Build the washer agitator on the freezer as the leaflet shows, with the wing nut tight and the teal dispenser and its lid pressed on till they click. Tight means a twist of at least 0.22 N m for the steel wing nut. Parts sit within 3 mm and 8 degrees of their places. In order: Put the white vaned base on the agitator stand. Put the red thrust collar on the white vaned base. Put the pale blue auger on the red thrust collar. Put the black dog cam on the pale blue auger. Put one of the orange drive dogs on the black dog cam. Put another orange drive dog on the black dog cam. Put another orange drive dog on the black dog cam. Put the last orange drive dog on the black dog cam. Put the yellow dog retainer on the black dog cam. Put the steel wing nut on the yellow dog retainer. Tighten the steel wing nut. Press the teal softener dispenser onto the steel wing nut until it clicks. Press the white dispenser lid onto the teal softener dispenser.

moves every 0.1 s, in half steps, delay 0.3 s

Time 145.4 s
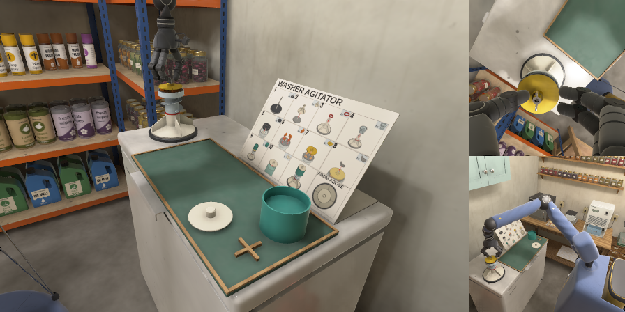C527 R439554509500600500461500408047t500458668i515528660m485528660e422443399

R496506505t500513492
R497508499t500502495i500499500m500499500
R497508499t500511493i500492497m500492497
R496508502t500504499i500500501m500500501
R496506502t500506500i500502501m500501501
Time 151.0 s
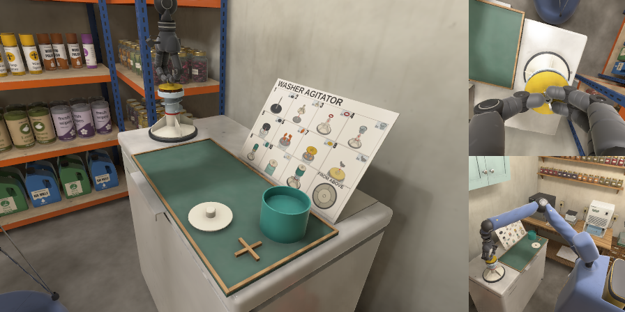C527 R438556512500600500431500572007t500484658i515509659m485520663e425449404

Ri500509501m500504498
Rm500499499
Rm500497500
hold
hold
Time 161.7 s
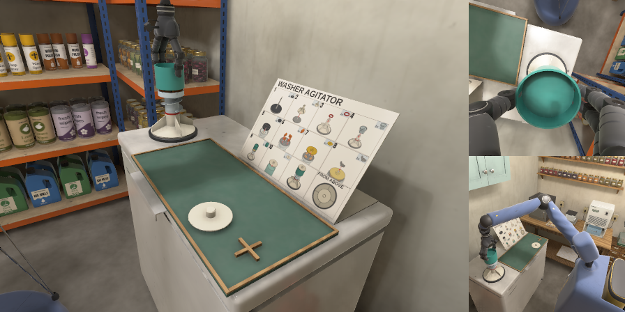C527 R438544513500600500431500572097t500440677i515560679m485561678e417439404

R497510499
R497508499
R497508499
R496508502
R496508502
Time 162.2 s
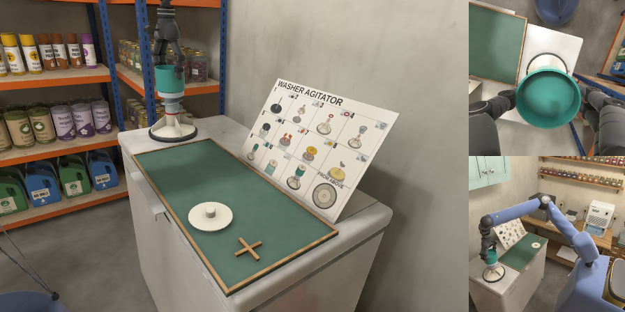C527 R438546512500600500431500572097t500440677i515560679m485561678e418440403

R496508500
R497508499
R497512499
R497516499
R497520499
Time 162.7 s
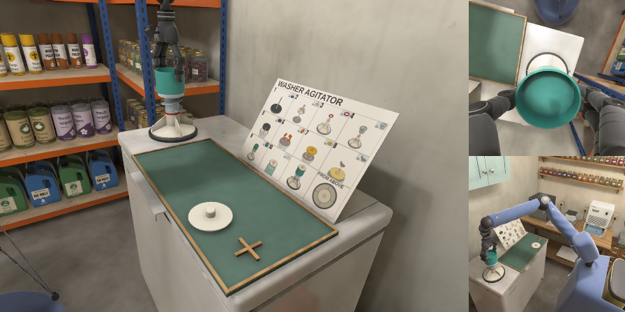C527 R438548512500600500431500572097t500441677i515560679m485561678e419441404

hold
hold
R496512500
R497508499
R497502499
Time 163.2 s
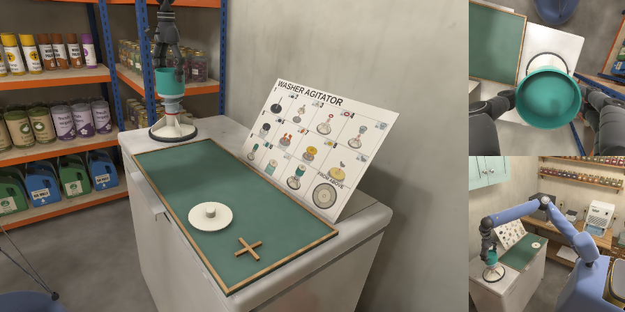C527 R438549512500600500431500572097t500440676i515560678m485561678e419442404

R497498499
R496494500
R496490500
R497488499
hold
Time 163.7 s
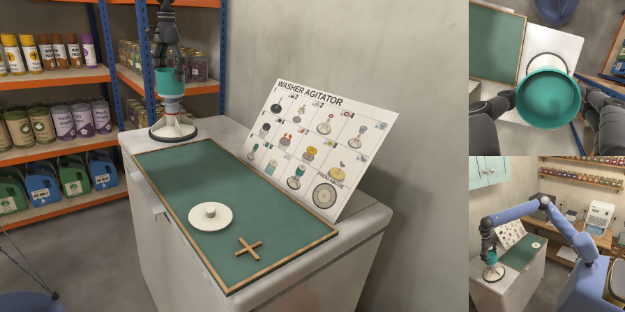C527 R438548512500600499431501572097t500440676i515560679m485561678e419442404

hold
R496492500t500520499i500484500m500483500
Rt500501500i500500501m500500501
Rt500499500i500502500m500501500
Rt500498500i500502500m500502500
Rt500497500i500503500m500503500
Rt500491500i500508500m500507500
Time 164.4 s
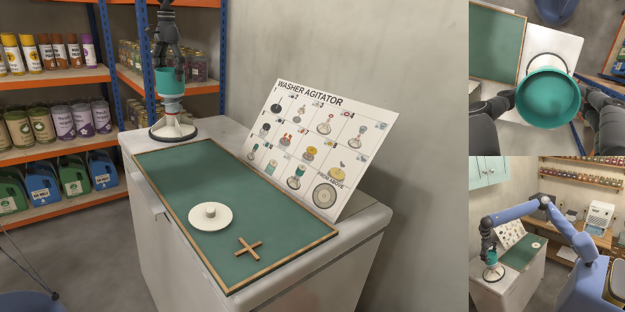C527 R438548512500600499431500572100t500439677i515561679m485563679e419441403

Rt500491500m500507500
Rt500494500i500503499m500503499
Rt500499500i500500499
hold
hold
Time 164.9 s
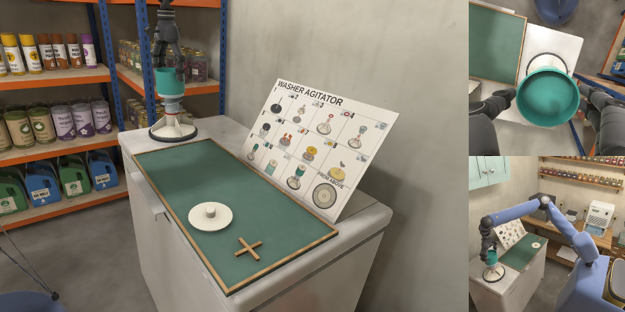C527 R438547512500600500431500572117t500430677i515569679m485570679e419441403

hold
R498470501t500505500i500496500m500495500
R498442496t500512500i500488500m500487500e475474500
R503432480m500487500e475466484
R511436458t500508500i500488500m500487500
R524458428t500504500i500488500m500487500
R532486408t500504500i500488497m500487495
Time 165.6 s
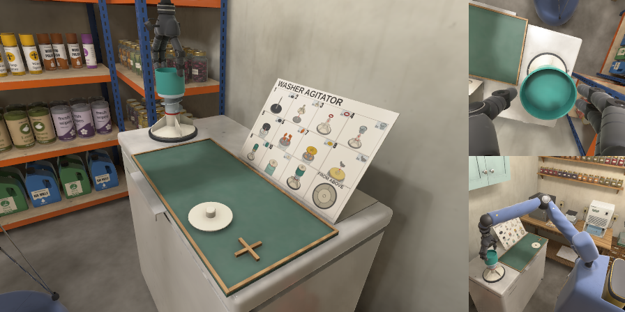C527 R439541512500600500431500572107t500435677i515564678m485564678e416438403

R535502401t500506500i500488492m500488490e529492416
R533510402t500508500i500488486m500487483e526496418
R530514404t500511494i500488485m500489487e530502418
R528518405t500512489i500489489m500489492e530506420
R530522404t500512485i500491495m500497498e527510419
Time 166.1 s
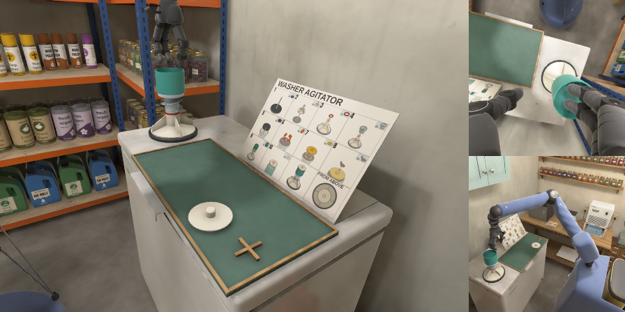C527 R446533492500600500431500572076t500445677i515545675m485543673e419431383

R531526406t500512487i500498499m500495500e525514420
R533528405t500509492i500497500m500497500e522516422
R531530406t500507497i500498500e522518422
R529532407t500503501i500499500m500499500e520520423
R529532407t500499503i500495498m500495498e516522425
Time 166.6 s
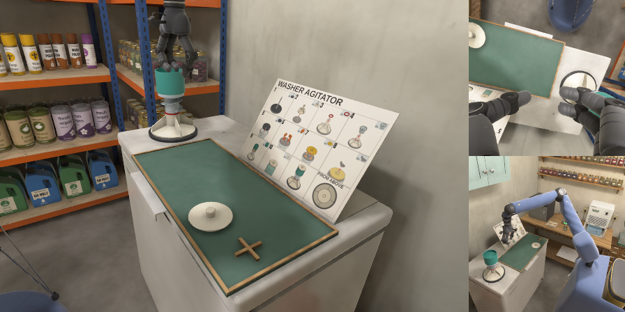C527 R455539464500600500431500572043t500463662i515529660m485530660e427432358

R530534409t500494501i500499500m500499500e515524426
R530536409t500503498e513526427
R530540409t500504498m500502501e513528427
R530542409e512532430
R529544411m500501500e521550425
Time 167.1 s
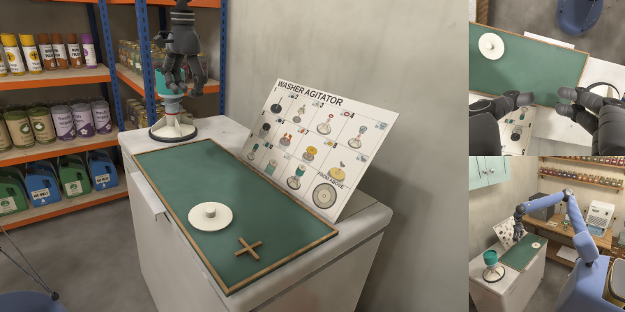C527 R465549437499600500431499572035t500467661i515526659m485525659e431438334

R529544411e527566419
R528548412499500498500e519558426
R528550414e508544434
R526552418e504542441
R525556420e505546443
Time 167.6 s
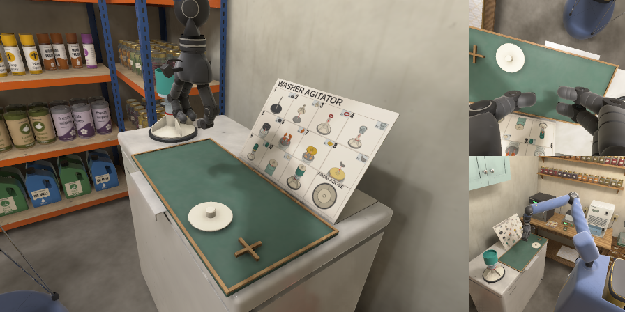C527 R474562412499600500431499572033t500471659i515527660m485527660e435449312

R524562423e511564440
R524570426e516582437
R519572439
R515568456
R505552477e513548482
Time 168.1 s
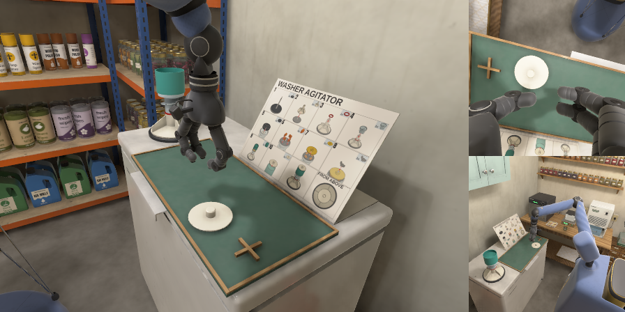C527 R482578389499600500431499572033t500471659i515527660m485527660e437463293

R499536489e513546486
R498516496e509532491
Re505516497
hold
R496496502
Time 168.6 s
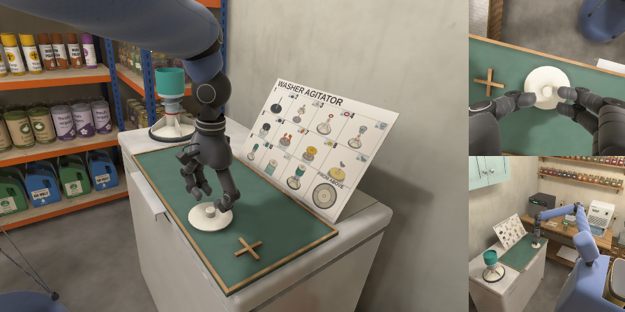C527 R486596378499600500431500572033t500471659i515527660m485527660e440478285

R496500502
R497510504
R497520504
R497530504
R498534501
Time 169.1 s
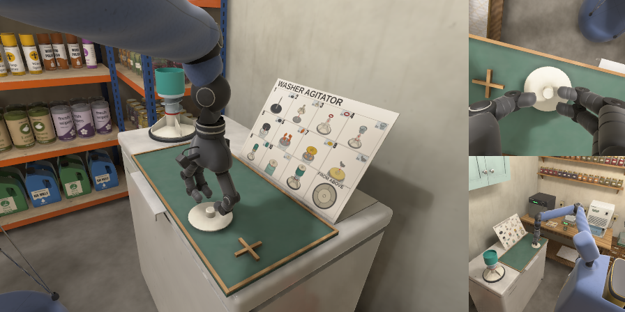C527 R486597378500600500431500572033t500471659i515527660m485527660e440480284

R498522501
R496510500
hold
hold
R498496501t500504500i500496500m500496500
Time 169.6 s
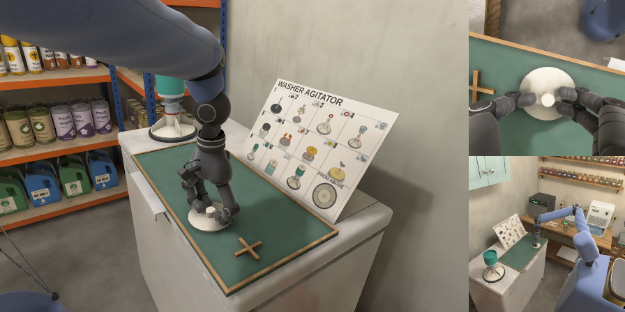C527 R486604378499600500431500572033t500471659i515527660m485527660e443483285

Rt500505500i500495500m500495500
Rm500495500
Rt500504500i500495500m500495500
Ri500495500m500495500
Rt500503500i500495500m500495500
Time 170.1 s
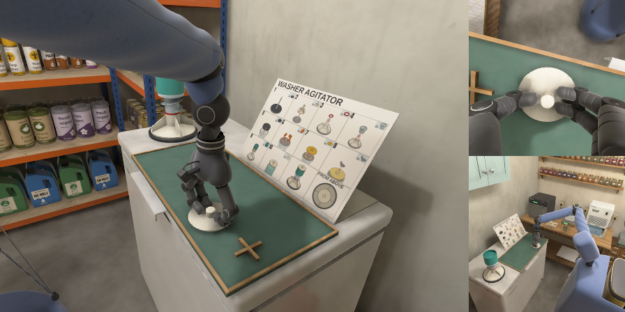C527 R486605378500600500431500572027t500474659i515524660m485524660e443484285

Rt500503500i500495500m500495500
Rt500504500i500495500m500495500
Rt500499499i500495500m500500499
Ri500499500m500500499
Rt500502498m500498498
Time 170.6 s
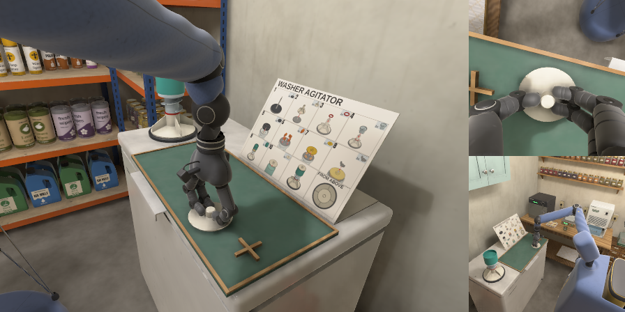C527 R486605378500600500431500572016t500478659i515517660m485518660e443484285

Rt500504498i500500499m500497499
Rt500504499
Ri500499499
hold
hold
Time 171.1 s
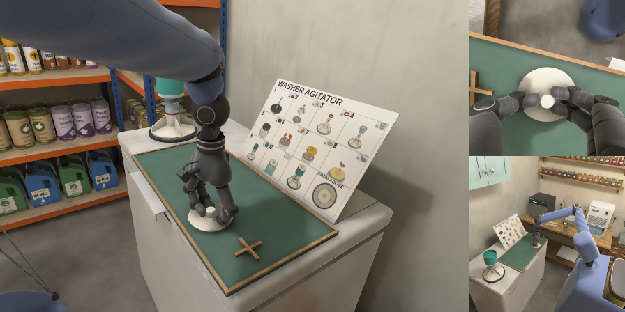C527 R486605378500600500431500572014t500479658i515515660m485517660e443484285

R495474507
R492448518e495474512
R482434542
R473430564
R471432577
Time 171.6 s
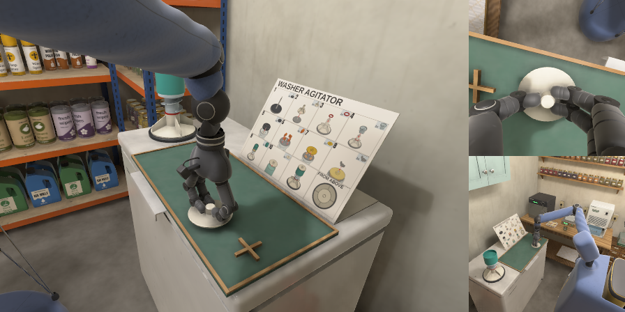C527 R486601379500600500431500572014t500479658i515515660m485517660e442483285

R472436579i500498499m500497499e508460561
R470436582e506458565
R469438581e505462563
R469442581e505466563
R468444583e504468566
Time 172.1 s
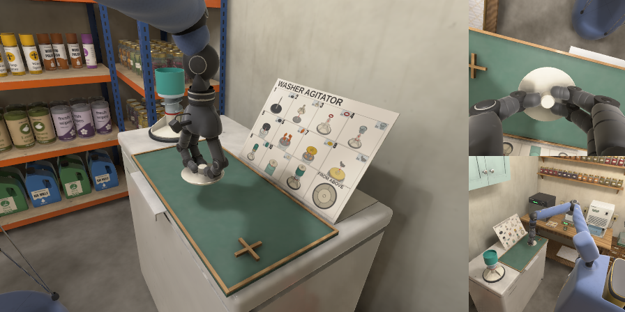C527 R479584398500600500431501572014t500479658i515515660m485517660e443471297

R466444584e502470567
R466444584e499470569
R468446583e497470570
R467446586e486454576
R465446587e476442581
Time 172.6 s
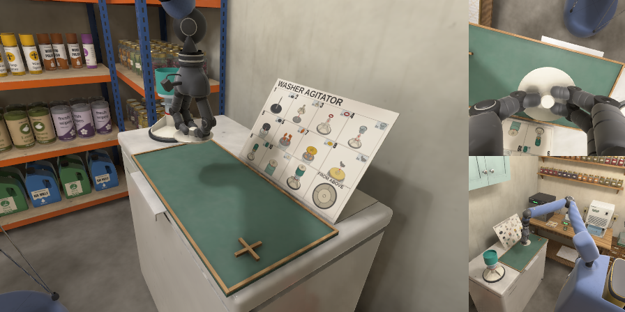C527 R471568421500600499431501572014t500479658i515515660m485517660e443460316

R465448587e477454579
R465450587e484472575
R466450589e486480576
R468452588e486482576
R467454586e479478579
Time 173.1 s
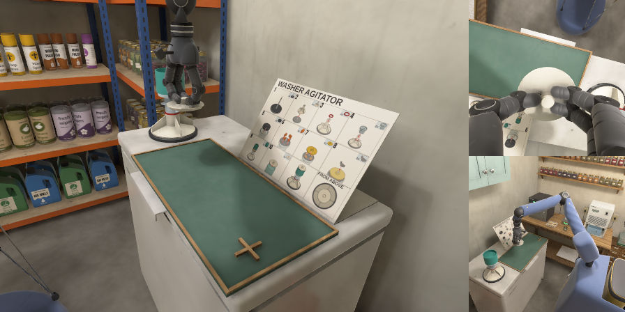C527 R462554445500600499431501572014t500479658i515515660m485517660e438446338

R465456587e461462583
R464456590e455462586
R463458591e466480584
R464462590e472492583
R465468592501500502500t500502500m500496498e472498586
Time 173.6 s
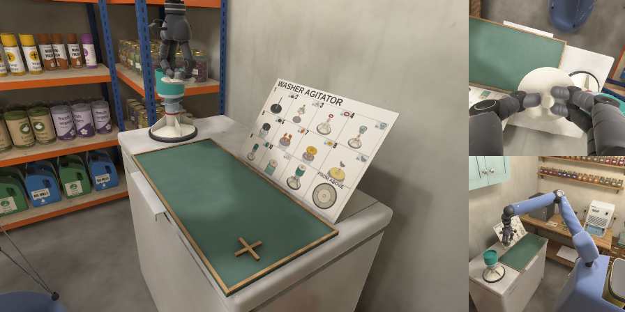C527 R454542470500600499431501572014t500479658i515515660m485517660e430437361

R465470594e469500590
R463478595e468506592
R462490593e469512590
R467514582
R476532561
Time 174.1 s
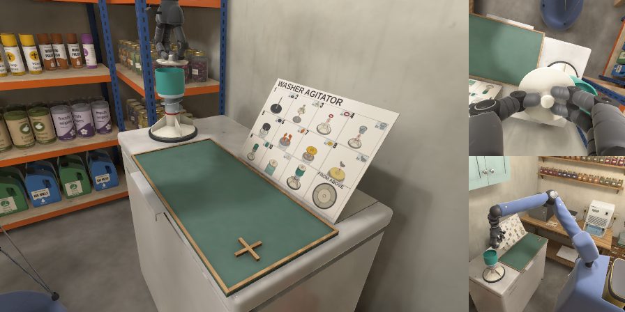C527 R444532496499600499431500572014t500479659i515515660m485516660e420433385

R486538533t500503499
R494532510
R496518500m500495497
hold
hold
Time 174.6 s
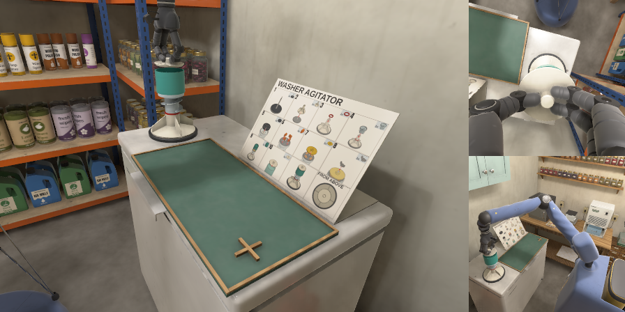C527 R438539513499600499431500572014t500479659i515515660m485516660e415438404

hold
R499502503
R500506504
R497506504
R496506502
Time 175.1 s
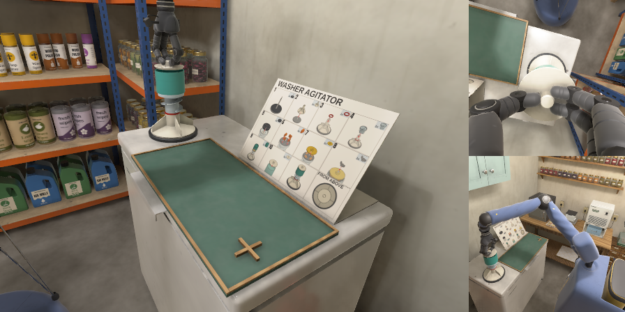C527 R438540513500600500431500572014t500479659i515515660m485516660e417439403

R496508500
R497508499
R497508499
R496506502
R496510502
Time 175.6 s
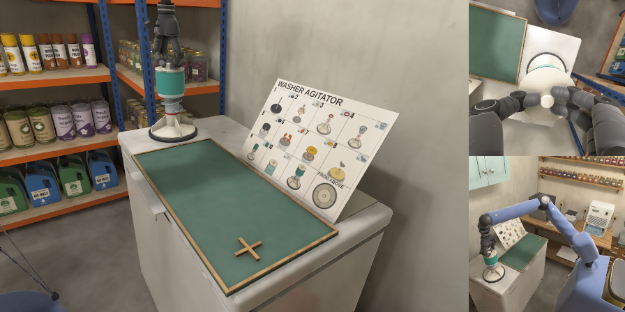C527 R438543513500600500431500572013t500479659i515515660m485516660e418441404

R498512501
R498514501
R498518501
hold
Rt500504499m500497500
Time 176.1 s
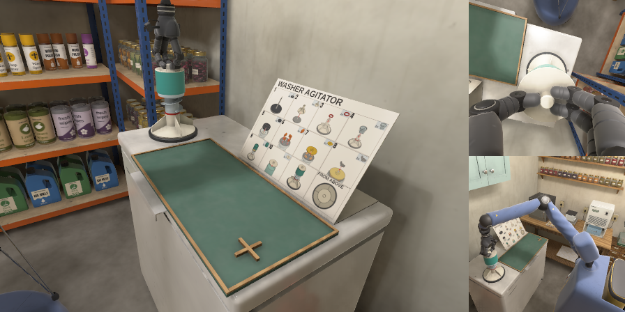C527 R438544513500600500431500572013t500479658i515515659m485516659e419442404

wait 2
R496510502t500506499i500496499m500495499
R496504502t500508497i500493498m500493498
R498500501t500509497m500492498
R497496499m500492497
R497490499
R497488499
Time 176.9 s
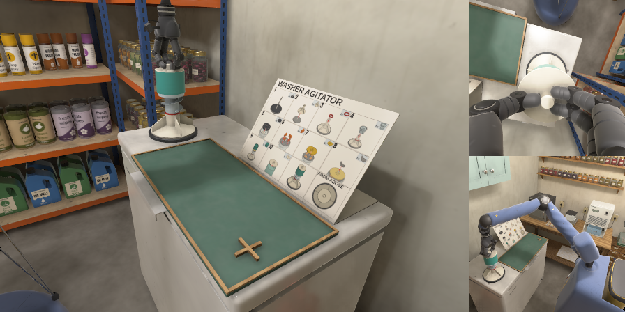C527 R438544513500600500431500572013t500480657i515515659m485516659e419442404

R496488500t500507496m500492496
Rt500508496i500492496
hold
Rm500491495
Rt500506497i500494497m500494497
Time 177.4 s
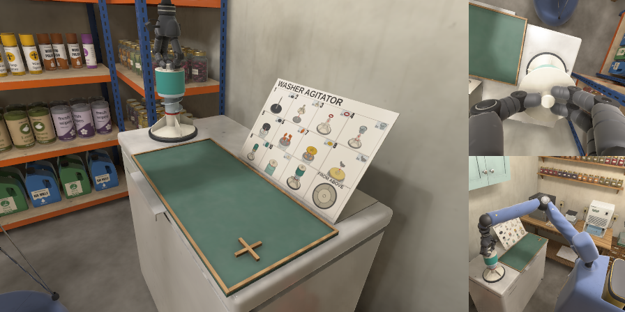C527 R439544513499600500431500572013t500480658i515515661m485517661e419441404

Rt500502499i500498499m500498499
Rt500499500i500501500m500501500
Rt500498500i500502500m500502500
Rt500497499i500504500m500504500
Rt500496499i500505499m500505499
Rt500493499i500509499m500508499
Rt500496500m500506500
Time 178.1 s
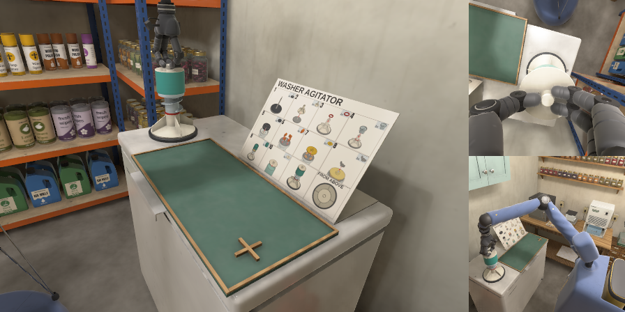C527 R438542513500600500431500572015t500479659i515516661m485518661e418441404

Ri500505500
Rm500501500
R497494499t500498500i500503500m500503500
R496474500t500490502i500511503m500511503e487488505
R491452496t500487508i500515509m500515509e478476501
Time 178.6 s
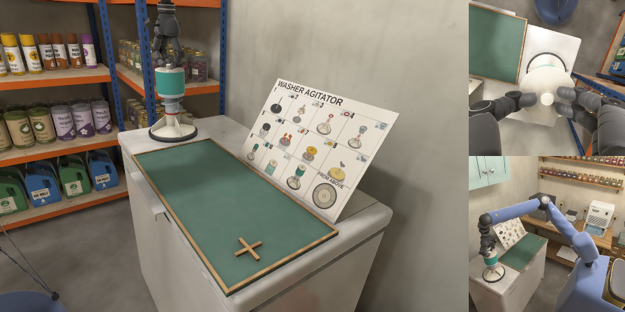C527 R438543513500600500431500572030t500472659i515525660m485525660e418441404

R472434481i500512508m500512508e473462483
R454430466e461444466
R448436462e464446463
R451448465e477464467
R462466473
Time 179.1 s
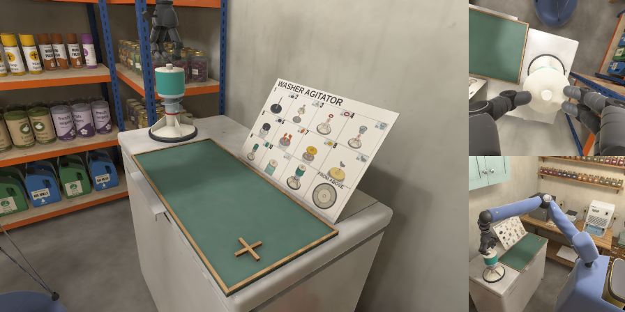C527 R436534511500600500431500572056t500461665i515539668m485539668e414435401

R475480484
R485490492t500499500
hold
hold
hold
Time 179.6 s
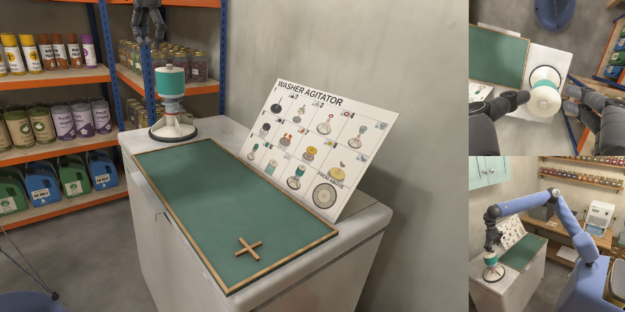C527 R425522502500600500431500572058t500459667i515541669m485541669e408424391

hold
hold
hold
hold
hold
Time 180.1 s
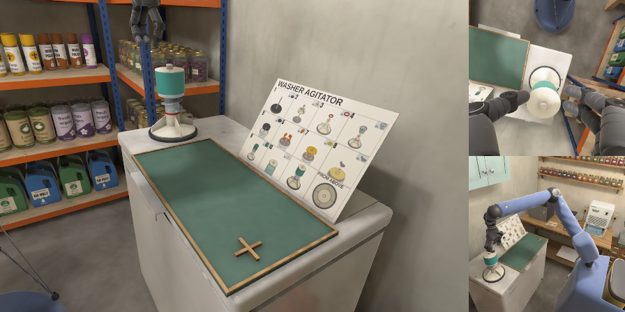C527 R425521502500600500431500572059t500458667i515541669m485541669e408424391

hold
hold
hold
hold
hold
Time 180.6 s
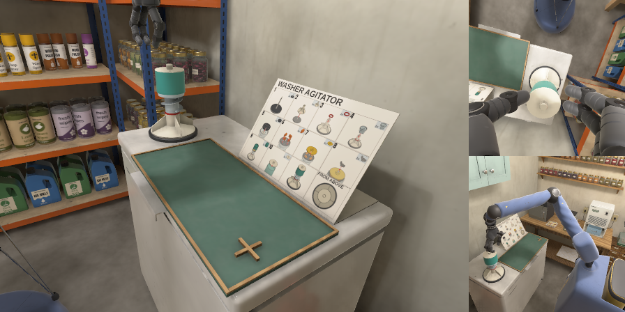C527 R425521502500600500431500572059t500458667i515541669m485541669e408424391

done
